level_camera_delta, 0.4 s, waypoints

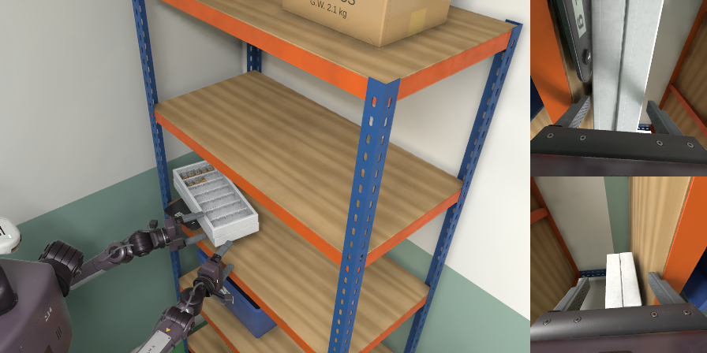R -103 1159 1107, 48 0 88, 0 100 0, 94. L -207 1160 1248, 90 0 43, 0 -100 -1, 92. Camera 2170, 1 60 80, 100 -1 0

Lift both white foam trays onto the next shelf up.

R500500501 L525500531500500500500
